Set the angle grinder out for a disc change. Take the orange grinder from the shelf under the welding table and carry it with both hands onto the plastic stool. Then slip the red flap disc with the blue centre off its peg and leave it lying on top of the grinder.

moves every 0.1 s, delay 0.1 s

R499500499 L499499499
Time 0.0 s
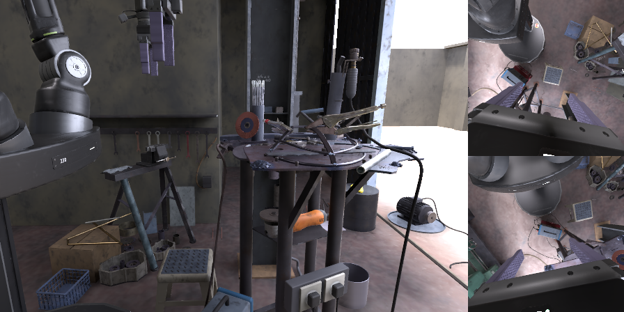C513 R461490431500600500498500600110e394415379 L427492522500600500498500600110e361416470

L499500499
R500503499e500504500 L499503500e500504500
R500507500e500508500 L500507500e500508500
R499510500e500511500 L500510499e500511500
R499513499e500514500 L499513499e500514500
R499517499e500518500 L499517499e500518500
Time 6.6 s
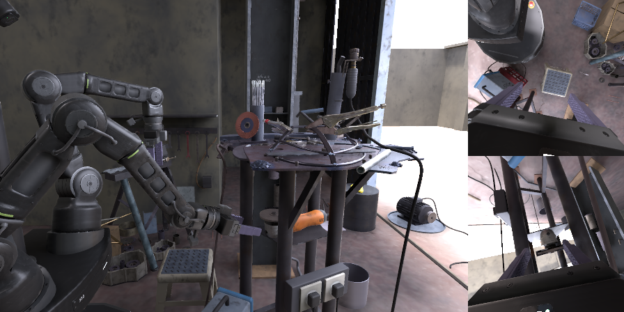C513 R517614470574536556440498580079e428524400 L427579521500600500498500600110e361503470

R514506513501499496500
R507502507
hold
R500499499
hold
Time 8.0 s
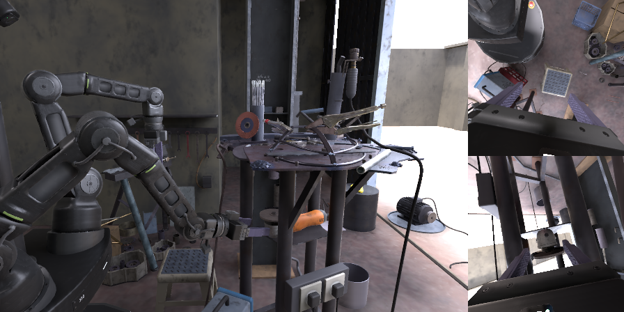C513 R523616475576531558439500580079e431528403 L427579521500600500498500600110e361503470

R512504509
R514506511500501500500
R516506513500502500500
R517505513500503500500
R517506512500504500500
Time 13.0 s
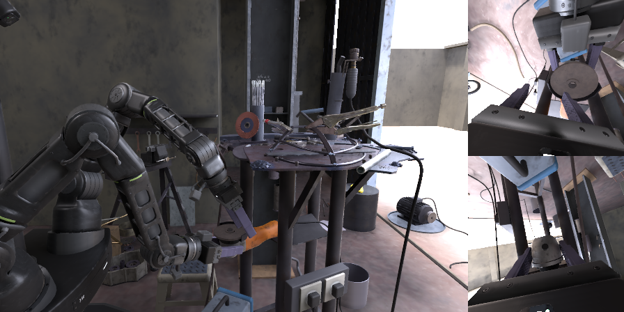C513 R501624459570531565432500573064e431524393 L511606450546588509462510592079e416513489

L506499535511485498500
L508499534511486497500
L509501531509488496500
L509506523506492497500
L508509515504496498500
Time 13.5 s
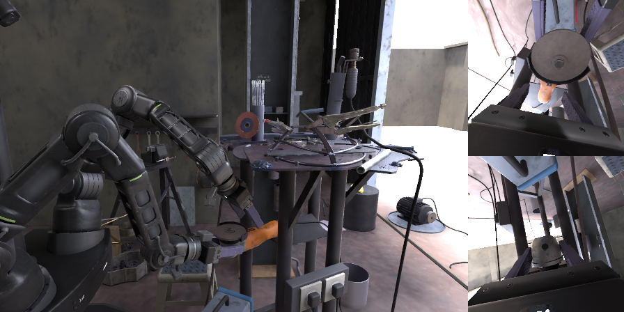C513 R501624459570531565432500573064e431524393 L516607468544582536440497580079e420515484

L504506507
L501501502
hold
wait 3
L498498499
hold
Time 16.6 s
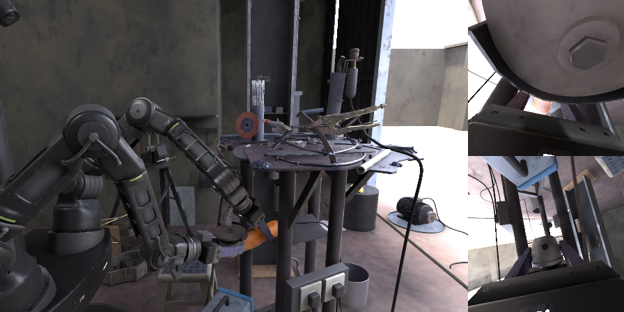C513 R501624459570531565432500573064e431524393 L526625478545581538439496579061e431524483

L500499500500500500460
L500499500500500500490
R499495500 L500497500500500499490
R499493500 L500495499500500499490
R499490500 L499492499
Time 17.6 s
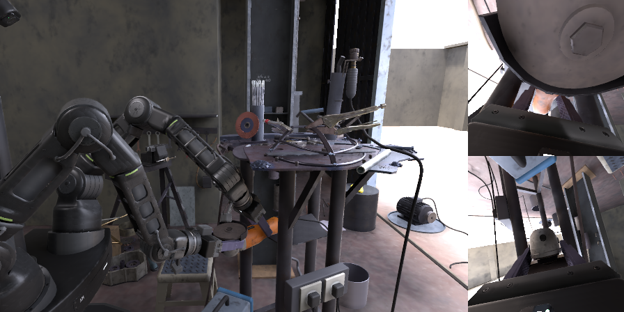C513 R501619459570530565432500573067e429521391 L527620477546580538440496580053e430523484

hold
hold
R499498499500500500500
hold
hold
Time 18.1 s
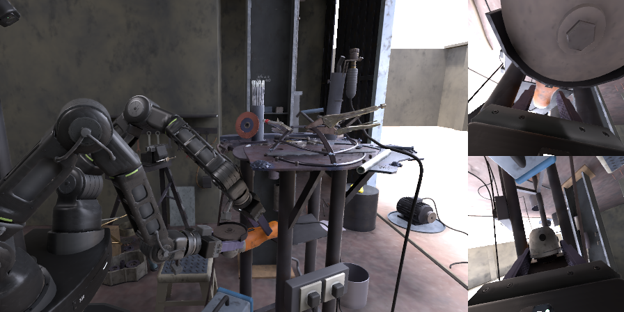C513 R501619459570529565431500573067e429521391 L526620478545581538439496579052e430522484

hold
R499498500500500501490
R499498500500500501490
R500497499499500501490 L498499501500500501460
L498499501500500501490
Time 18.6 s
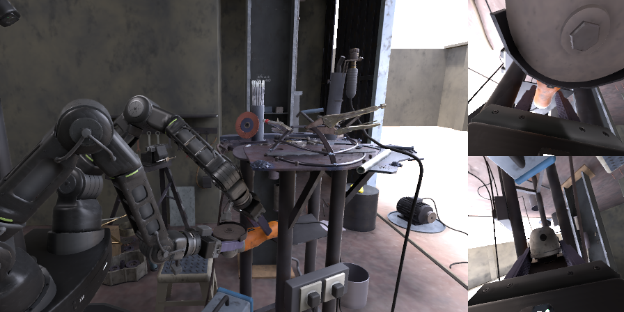C513 R501619459569530566431500573065e429521391 L526620477545581538440497580047e430522484

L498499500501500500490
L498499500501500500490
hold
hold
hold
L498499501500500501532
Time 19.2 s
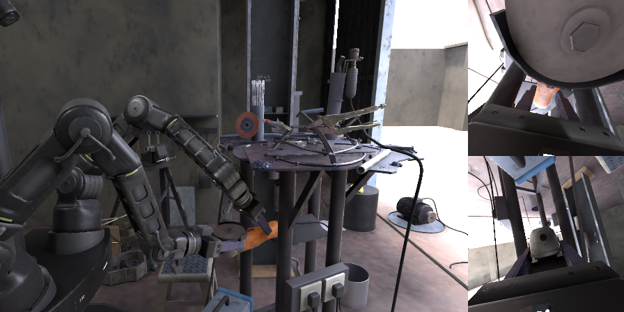C513 R501619459569530566431500573065e429521391 L527620477545581538439497579047e430522484

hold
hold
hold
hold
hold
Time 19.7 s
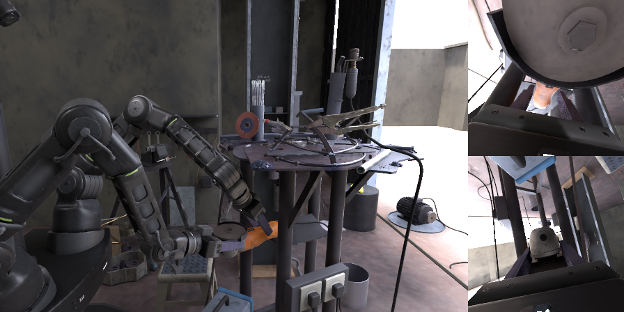C513 R501619459569530566431500572065e429521391 L526620478545581538439496579062e430522484

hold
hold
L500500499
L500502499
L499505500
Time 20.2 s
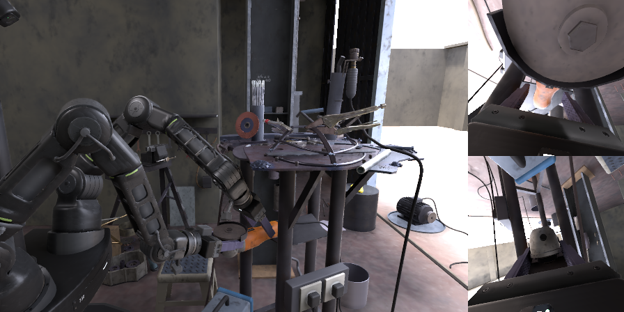C513 R501619459569530566431500573065e429521391 L526621477545581538439496579079e430523484

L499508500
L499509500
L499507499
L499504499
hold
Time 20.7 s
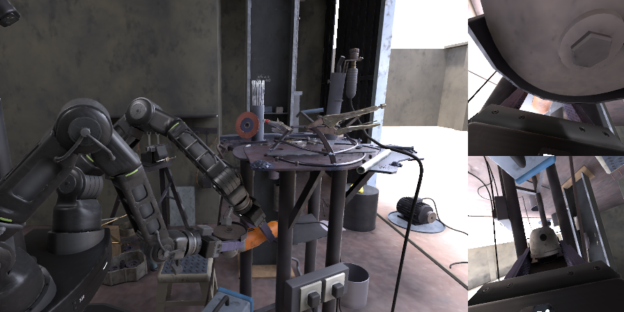C513 R501619459569530566431500573065e429521391 L526625477545581538439496579079e431524483

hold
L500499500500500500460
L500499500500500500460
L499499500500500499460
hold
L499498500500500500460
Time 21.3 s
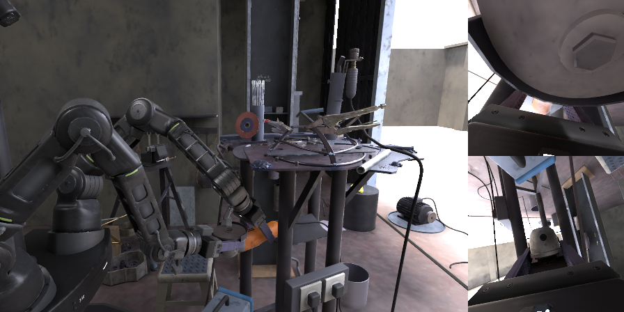C513 R501619459569530566431500573065e429521391 L526625478545581538439497579070e431524483

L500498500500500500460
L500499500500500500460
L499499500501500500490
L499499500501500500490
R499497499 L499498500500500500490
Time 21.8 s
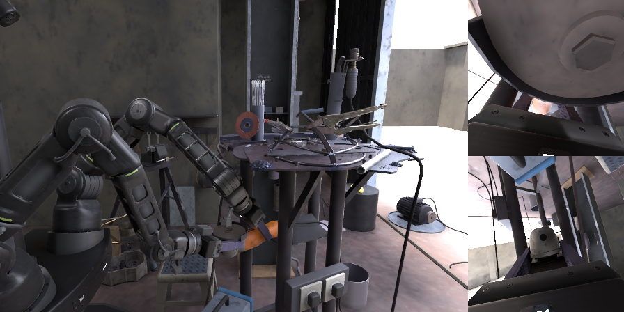C513 R501619459569530566431500573065e429521391 L526625477545581538439496580052e432524483

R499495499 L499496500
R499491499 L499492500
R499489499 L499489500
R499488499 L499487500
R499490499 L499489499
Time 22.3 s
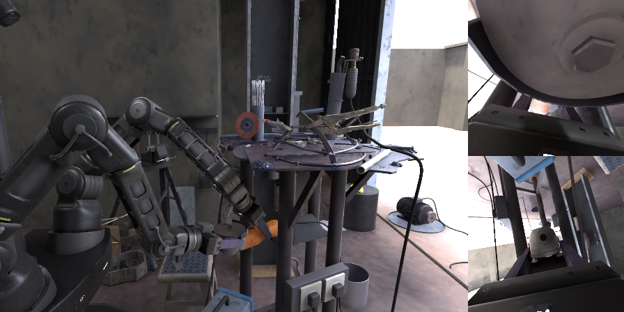C513 R501617459569531566431500572065e427519389 L526623478545581538439496580052e431523484

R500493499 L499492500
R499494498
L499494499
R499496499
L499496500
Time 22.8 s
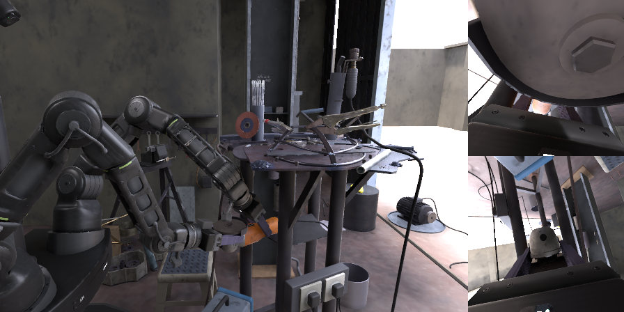C513 R501614459569531566431500573065e426518388 L526621477545581538439496580052e430523484

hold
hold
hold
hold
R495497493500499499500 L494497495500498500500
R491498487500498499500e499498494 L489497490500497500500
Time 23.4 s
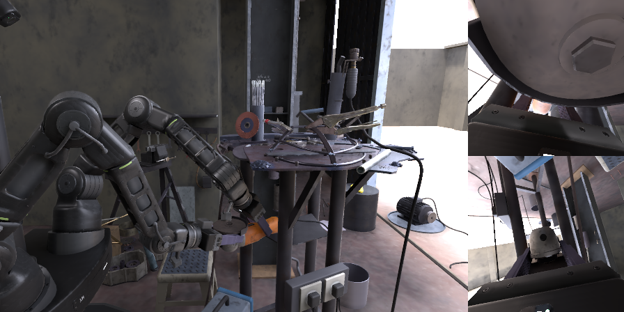C513 R501614459569531566431500573065e426518388 L526621477545581538440496580052e430522484

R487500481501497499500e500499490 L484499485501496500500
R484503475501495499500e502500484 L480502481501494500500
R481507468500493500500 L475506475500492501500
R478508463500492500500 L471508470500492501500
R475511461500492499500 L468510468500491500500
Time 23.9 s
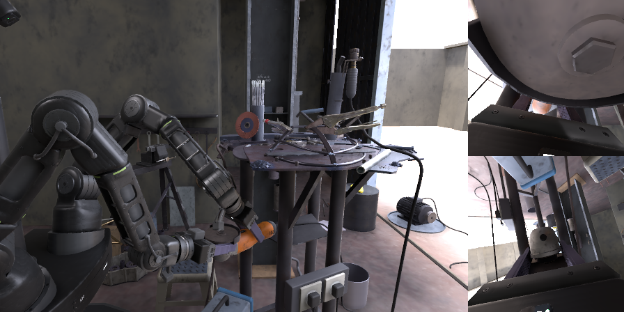C513 R493617446561530573423499564065e427518377 L515624467540581543431496572052e429522476

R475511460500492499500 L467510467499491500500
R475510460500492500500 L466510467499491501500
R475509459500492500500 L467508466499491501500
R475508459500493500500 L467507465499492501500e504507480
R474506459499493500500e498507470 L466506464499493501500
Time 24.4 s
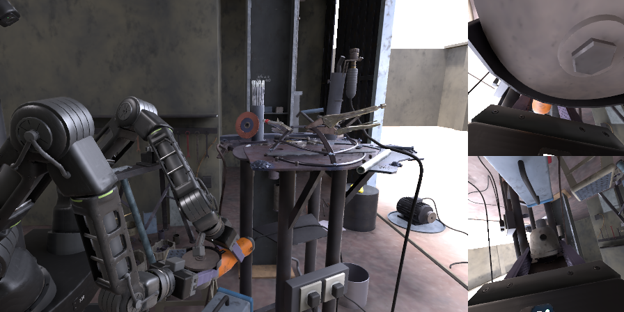C513 R480623426549530582414500551065e429520366 L499629450533580549420496560052e430523465

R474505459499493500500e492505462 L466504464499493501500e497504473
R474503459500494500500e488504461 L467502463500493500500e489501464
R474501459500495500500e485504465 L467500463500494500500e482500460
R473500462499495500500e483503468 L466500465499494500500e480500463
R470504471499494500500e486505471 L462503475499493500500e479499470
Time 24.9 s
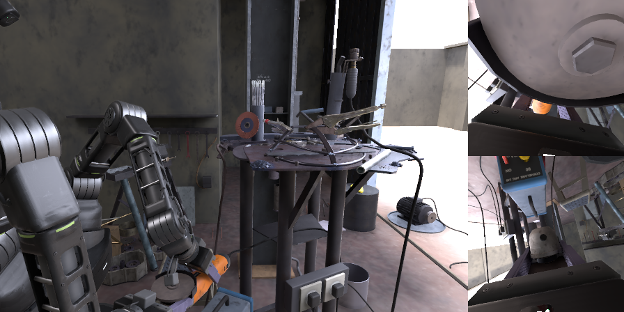C513 R465626403537530588408500539065e424523347 L481632430526580553413496549052e426525448

R467508484500492500500e492509477 L458507488500492500500e478497476
R470512504500492500500e503512488 L460511509500491500500e481494488
R476515523499492500500e513513498 L466513527500492500500e488491501
R482516536499493500500 L472515539500492501500e495491509
R486515540500494500500 L477514542500493501500e499492512
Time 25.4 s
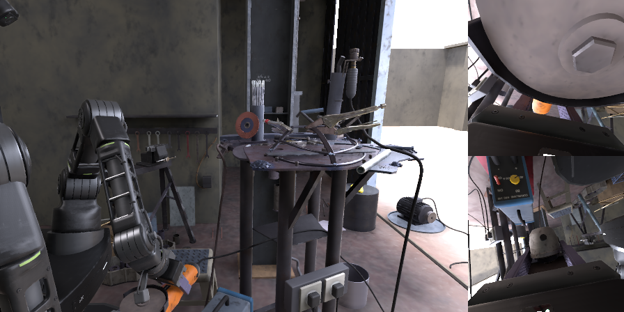C513 R450632399524530592403500525065e423528338 L461638428519581556407497535052e416522439

R489514542500495500500 L481512544500494500500
R491513543500495500500 L484512545500495500500
R492513544499495500500 L485512545500495501500
R493513544500496500500 L486512546501495501500
R493513545500496500500 L488511547501496500500
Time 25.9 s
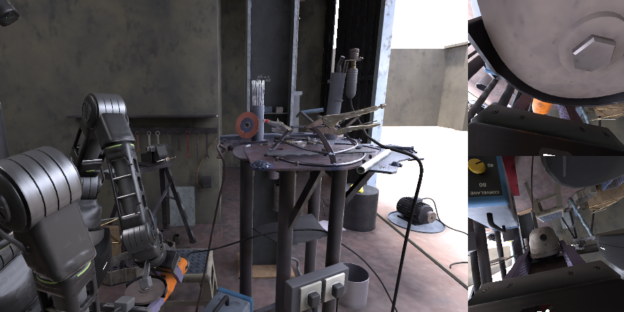C513 R444641423514530594401500515065e436537343 L452647453512581557403497525052e416518446

R495512545500496500500 L489510547501496500500
R495511546499497500500 L490510547501496501500
R496511546499497500500 L491510547501496501500e510504510
R497510547500497500500 L492509548501496500500e511505509
R498510547500497500500 L493508548501497500500e511506508
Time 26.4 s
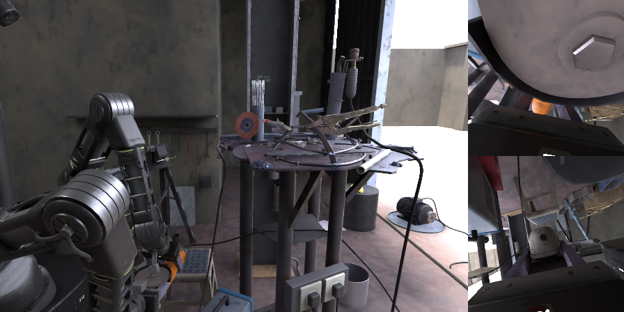C513 R441649450507530595400500507065e449551358 L447655481508581558402497518052e420519452

R498509547500498500500 L494507548501497500500e511508507
R499508548500498500500 L495507549
R500507548 L497506549501498501500
R501507548500499500500e505515536 L498505548
R502506543500499500500 L499504544502499500500e515518495
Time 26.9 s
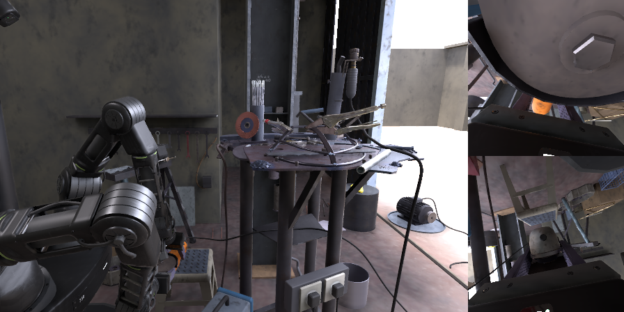C513 R441655477502530595400500502065e455561375 L446661507505582557401497513052e428524455

R502504538 L499505538502499501500e513531466
R502503536500500500500 L500503536501499501500e509552437
R504502536 L502501537e508564438
R505503536 L505501537e513554472
R502506539 L502504539e521540503
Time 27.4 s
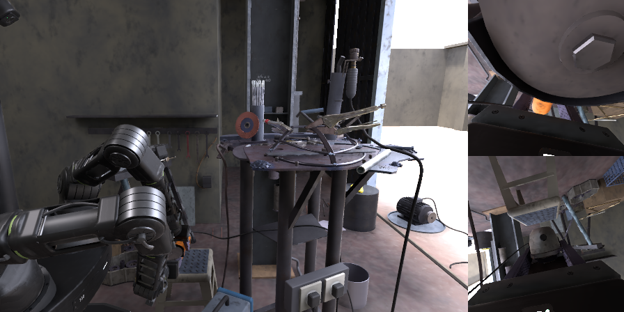C513 R443658496501531595400500501065e455566387 L447664526504582557401497511052e432544434

R503509544500500499500 L502508544502499500500e528527527
R503513546 L502512546e529524538
R503517545500500500500 L502516545e526528539
R502521539 L502520540e521531532
R502525533500500500500e486527531 L501524533e516533527
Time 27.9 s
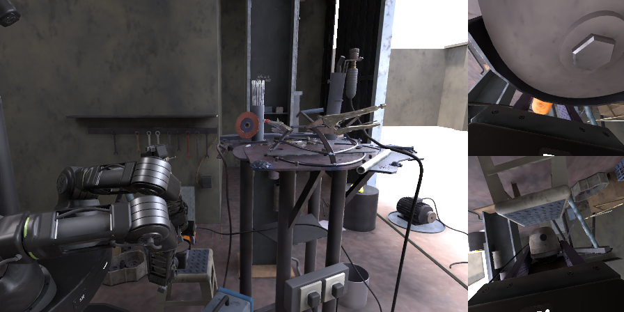C513 R445665519500530595400500500065e452578403 L449672550503581558401497511052e446564444

R501524524 L501523524
R501522515 L501521515e506530513
R501518508 L501516508501500500500
R500514504 L500512504
R499511502 L500509502
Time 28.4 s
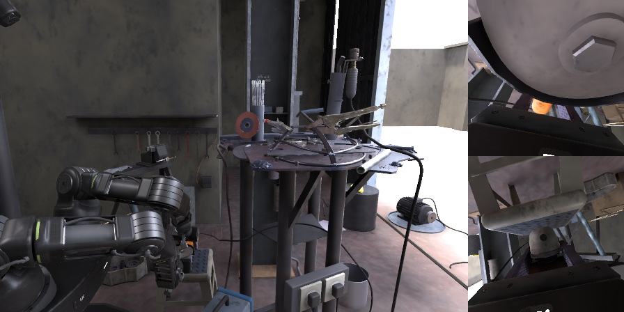C513 R446680531499530595400500499065e445593415 L450686562503581558401496510052e451582454

R499510501 L499508501
R500506500 L499505500
R500503499
hold
hold
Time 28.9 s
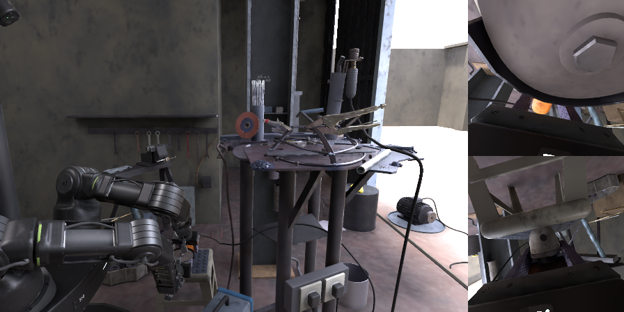C513 R446683532500529596400500499065e443596415 L450689563503580559401496510052e451585454

hold
hold
hold
hold
hold
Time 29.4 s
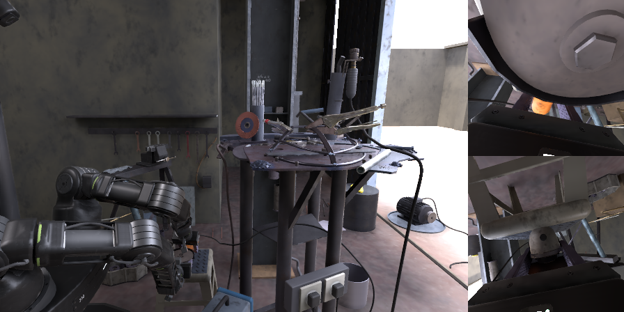C513 R446684532500529596400500499065e443597415 L450689563503581559401496510052e451584454

hold
hold
hold
hold
hold
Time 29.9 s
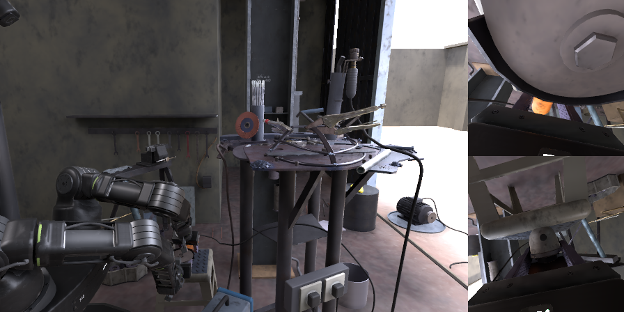C513 R446684532499529596400501499065e443597415 L450689563503581559401496510052e451584454

hold
hold
hold
hold
hold
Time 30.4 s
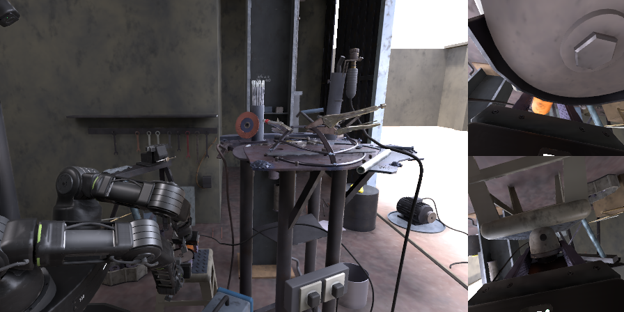C513 R446684532499529596400501499065e443597415 L450689563503581559401496510052e451584454

hold
hold
hold
hold
L499502499
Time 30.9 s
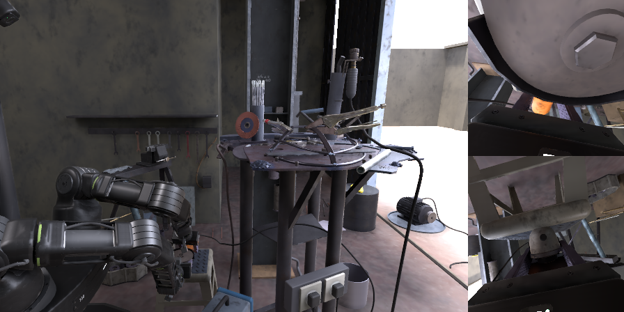C513 R446684532499529596400501499065e443597415 L450689563503581559401496510052e451584454

hold
R500501500499501500514 L499504500500500500527
hold
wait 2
L500500499
R499500500499500500500
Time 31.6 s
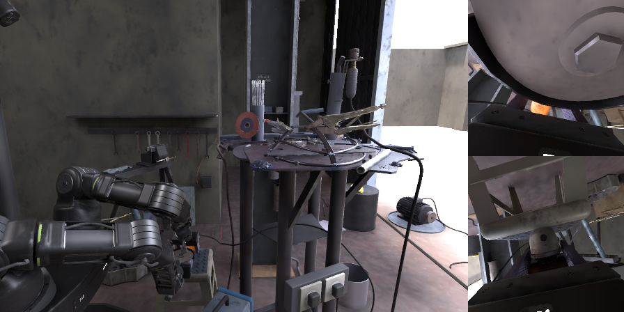C513 R446684532500529596400500500072e443597415 L450691563503581559401496510070e451586455

hold
R500497493 L501493497
R501493484 L503484494501499499500
R501490474 L506472488502499498500
R500488466 L507463483502499498531e494462483
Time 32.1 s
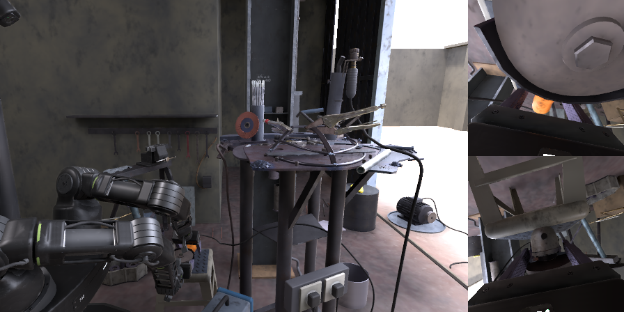C513 R447683529500530595400500500079e445594413 L451687562503580559401497510079e451582453

R500487464 L509454478502499498500e490444487
R500489468 L510449474502499498500e483429492
R499492477 L510447472502498497500
R499495487 L511446473502497496500
R499497494 L511445476502495496500
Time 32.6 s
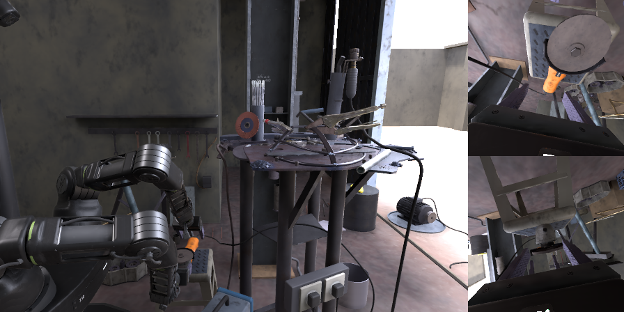C513 R447678512500530595400500500079e452585402 L456662549506578562400502508087e443550447

L512444479502494495500
L511444479503493495500
L508443478504493497500
L505443477505494498500e454469512
L504443476507495498500e459478503
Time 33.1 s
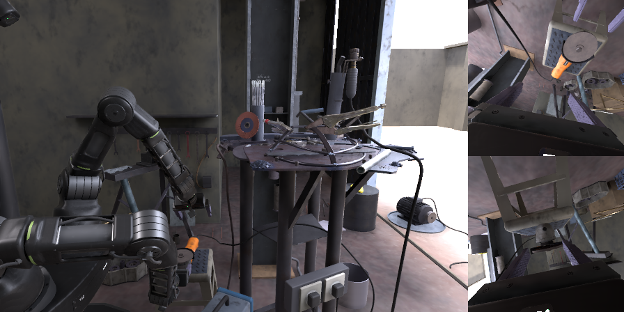C513 R446677510500530595400500500079e452584401 L462629535506574567401510497110e411510461

L504443476510496497500e463486494
L504442476511496496500e466491489
L503440479512496494500e468493488
L502438481513497493500
L501437485513498492500
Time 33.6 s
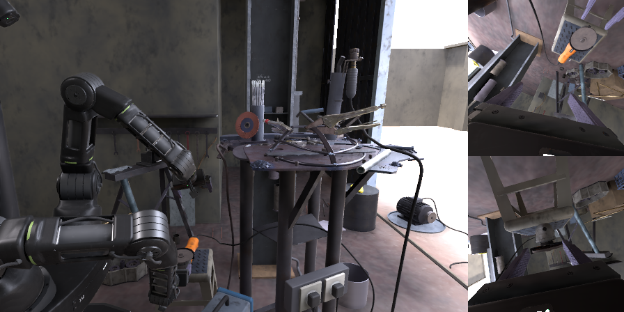C513 R446677510500530595400500500079e452584401 L464601523506562578402518493110e394505459

L501436489513498491500
L502435492513499489500
L505434493513500488500
L512436492511502487500e479508476
L522440488509505487500
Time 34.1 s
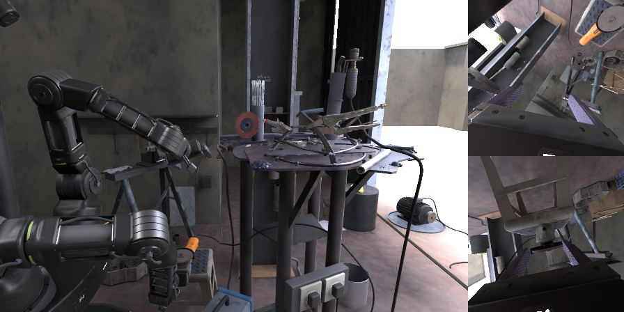C513 R446677510500530595400500500079e452585401 L465567517515542590407537498110e377505453

L533447484507508488500
L544456483505510490500
L551465483503512491500
L555471484501513492500
L553477491500512493500e523499505
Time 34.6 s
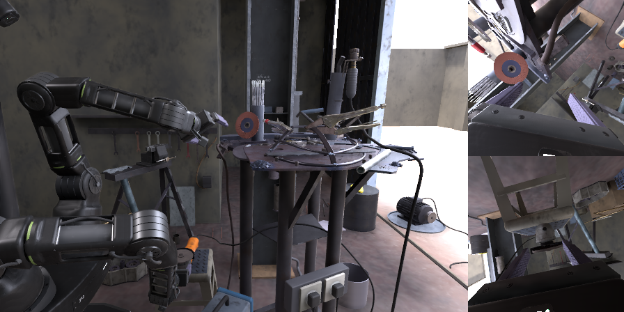C513 R446677510500530595400500500079e452585401 L485541509536528589418555516110e377507447

L549483501500511494500e524499507
L538490509501508495500e521500505
L524497512e516501504
L511500510500502499500e509501502
L503500504e502500501
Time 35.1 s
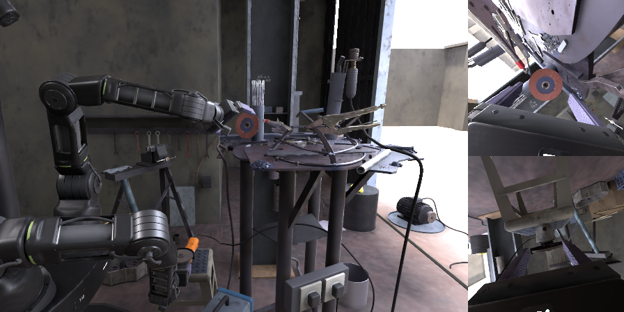C513 R446677510500530595400500500079e452584401 L508533510551524582427562528110e389507449

hold
hold
L500500502
L502500504
L504501506
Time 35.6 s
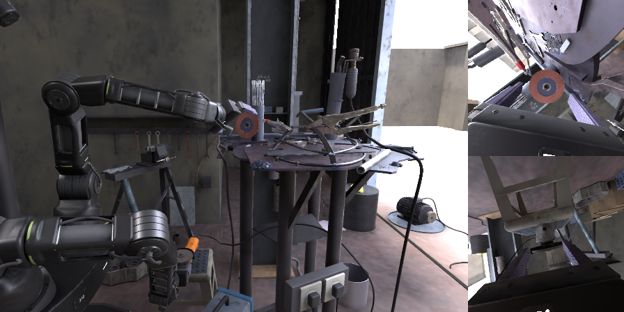C513 R446677510500530595400500500079e452584401 L510534511552524582427562528110e390507449

L504501508
L505502511
L506502512
L506502511
L505502509
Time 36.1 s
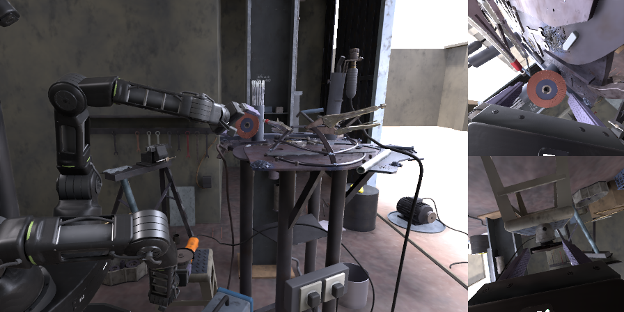C513 R446677510500530595400500500079e452584401 L513535517552524582427562528110e394507450

L504501506
L502501504
hold
L499499500
hold
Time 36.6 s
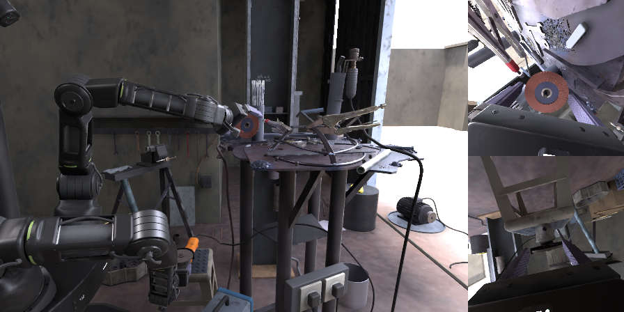C513 R446677510500530595400500500079e452584401 L515536520552524582427562528110e397508451

L499499500500500499496
hold
L500499499500500500500
hold
hold
L498499500500500500496
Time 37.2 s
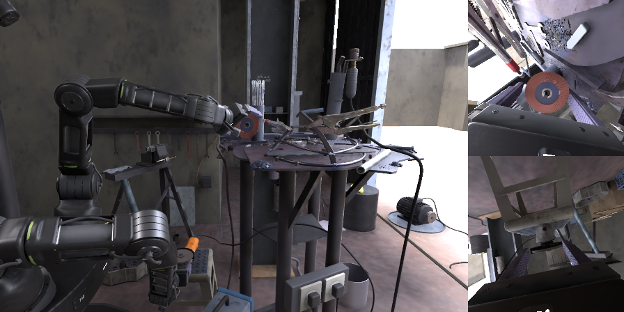C513 R446677510500530595400500500079e452584401 L515536520552524582427562528106e397508451

hold
L499499499500500500496
hold
L499499500500500500496
hold
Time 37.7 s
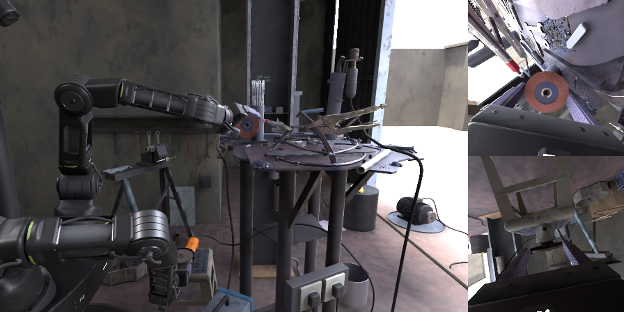C513 R446677510500530595400500500079e452584401 L515536520552524582427562528098e397508451

L499499500500500500496
hold
L499499500500500500496
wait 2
L499498499
L498497497
L496495494
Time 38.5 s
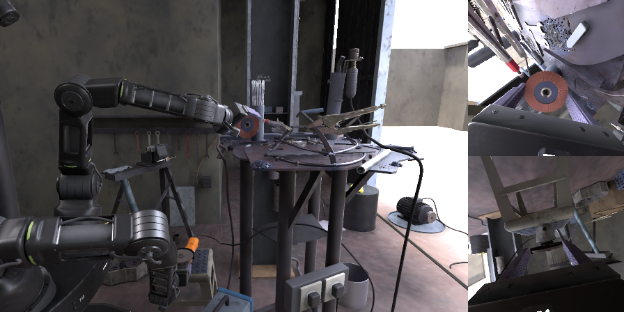C513 R446677510500530595400500500079e452584401 L515536520552524582427562528094e397508451

L494495492
L493495490
L492495488
L491495487
L492496488
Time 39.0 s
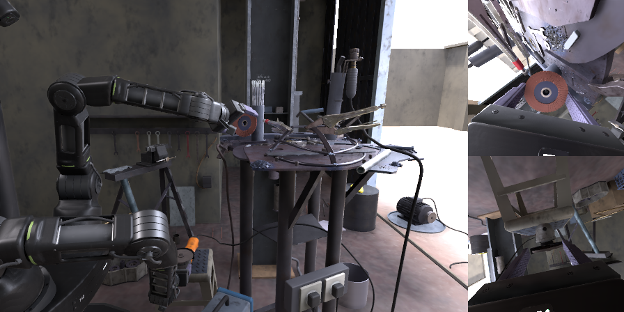C513 R446677510500530595400500500079e452584401 L512534515552524582427562528094e393507450

L494497491
L495497493
L497497496
L498498498
hold
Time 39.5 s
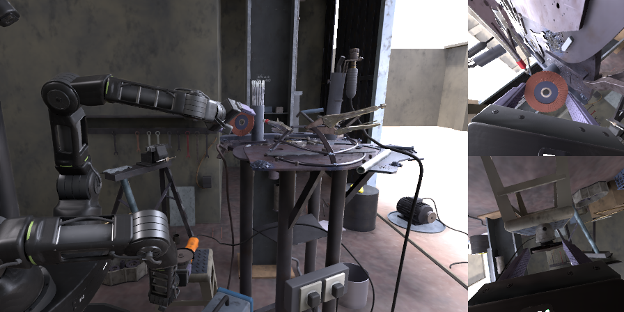C513 R446677510500530595400500500079e452584401 L509533511552524582427562528094e390507449

hold
L492496496500499500500
L482494493500497501500
L468495498498494504500
L455499507497490507500
L447506515495488509500e479494515
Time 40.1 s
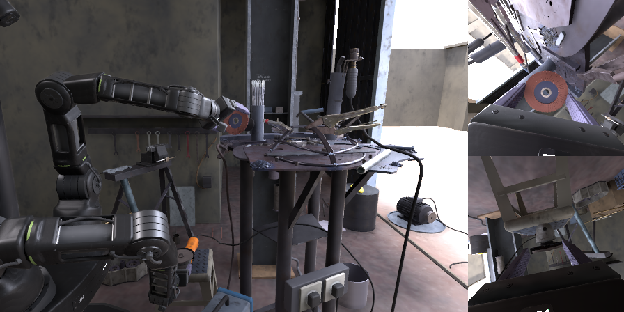C513 R446677510500530595400500500079e452584401 L502531510548527584424561524094e385506450

L442514519494486512500e481494518
L443525519491487514500e486498506
L449534517489488515500e492503489
L460545513488491516500e501501495
L472554510487494516500e509499503
